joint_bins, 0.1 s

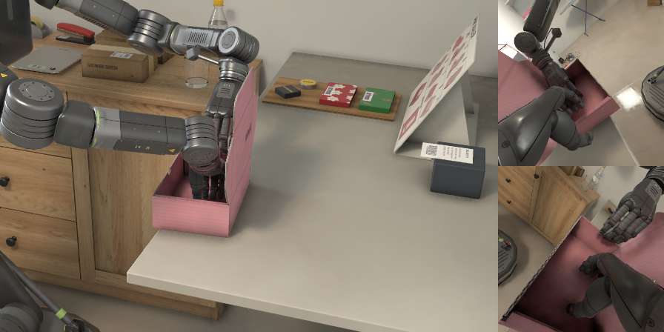R joints 72 15 -89 51 114 -60 -72, 539 -29 865, -1 -1 -100, -8 100 -1, 70, tips 15 4 125, 21 89 125, 4 89 125, -12 90 122, -27 91 109. L joints 54 29 -47 74 85 -81 -59, 516 129 930, 0 -2 -100, -3 100 -2, 50, tips 15 -14 124, 21 -79 125, 4 -79 125, -13 -80 122, -28 -82 109. Torso joints 362. Base. Camera 997 -1363 1680, -23 86 -46, 96 28 4

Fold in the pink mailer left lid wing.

126 126 128 124 128 128 125 186 128 128 128 128 128 128 128 128 128 128 128 128 128 128 128 128 128 128 127 128 128 128 132 128 128 128 128 128 128 128 128 128 128 128 128 128 128 128 128 128 128 128
